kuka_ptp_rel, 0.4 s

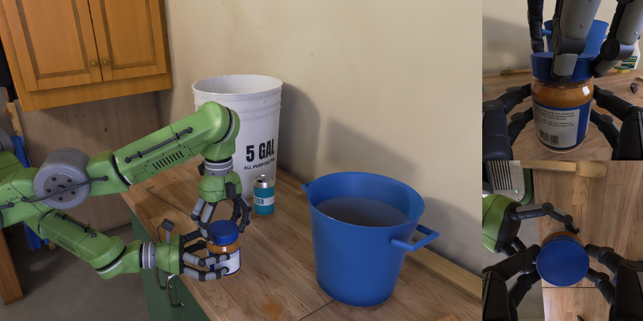R joints 20 8 86 17 123 144 102, 541 -362 152, 0 0 -100, 100 3 0, 57, tips 20 -36 146, 18 37 146, -18 37 146, -18 -36 146. L joints -63 27 10 46 76 45 -5, 536 -361 91, 90 -42 -8, -42 -91 1, 69, tips 18 42 146, 18 -43 146, -18 -43 146, -18 41 144. Torso joints 732. Camera 211 -991 634, 48 78 -40, 84 -54 -3

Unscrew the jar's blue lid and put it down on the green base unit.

R: PTP_REL {A1 0.07, A2 0.59, A3 1.01, A4 -1.55, A5 -0.17, A6 0.48, A7 -47.19}
R: GRIP(42.7)
L: PTP_REL {A1 0.01, A2 -0.55, A3 0.77, A4 0.51, A5 0.91, A6 -0.04, A7 -1.13}
L: GRIP(54.4)
SET_torso({t1 -3.5})
